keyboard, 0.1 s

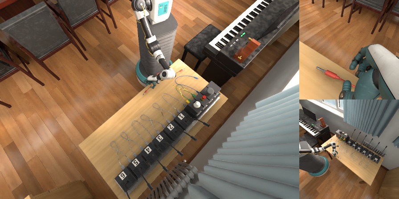R -8 1152 547, -24 90 -37, -84 0 55, 13, tips 17 27 106, 18 67 108, 6 43 75, -10 41 66, -22 39 60. Base. Camera 1199, 0 94 35, 100 0 0

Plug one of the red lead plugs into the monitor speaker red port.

> x1
